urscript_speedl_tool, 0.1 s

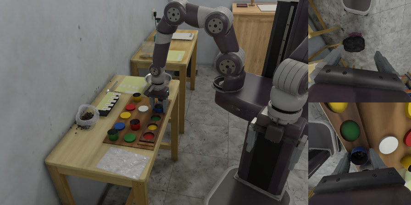R -5 719 1032, 0 100 0, -91 0 42, 58. L 280 475 457, 0 100 0, 77 0 -63, 94. Base. Camera 755, -2 55 83, 100 4 0

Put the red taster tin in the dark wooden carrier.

speedl(in_tool([0.002, -0.002, -0.048, 0.00, 0.00, 0.00]), a=5) # right
rq_move(97) # right
speedl(in_tool([0.000, 0.000, 0.000, 0.00, 0.00, 0.00]), a=5) # left
rq_move(0) # left
set_base([0.000, 0.000, 0.00])
